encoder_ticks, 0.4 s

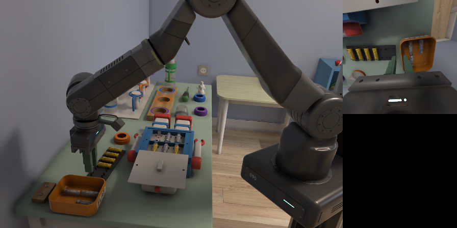R joints 23 55 68 0 56 18, 585 -295 79, 0 0 -100, 67 75 0, 20. Torso joints 430. Base. Camera 776 386 585, -49 -75 -45, -85 53 4
2312,2678,2827,2050,2684,2257,20,430,0,0,2048

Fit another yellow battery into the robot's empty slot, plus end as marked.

2405,2696,2822,2050,2678,2205,20,430,0,0,2048
